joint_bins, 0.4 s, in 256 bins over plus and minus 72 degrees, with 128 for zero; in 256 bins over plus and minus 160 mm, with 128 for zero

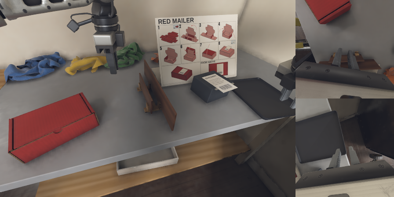R joints 122 65 -124 96 -96 90 -73, 454 -438 97, 6 -33 -94, -98 -19 0, 26. L joints 111 24 -102 72 -71 93 -43, 524 131 163, 0 0 -100, 100 2 0, 19. Torso joints 297. Base. Head 2 41. Camera 125 3 378, 75 3 -66, 4 -100 0

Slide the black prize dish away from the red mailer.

113 127 130 127 121 117 133 61 128 128 128 128 128 128 128 44 128 128 128 128 128 128
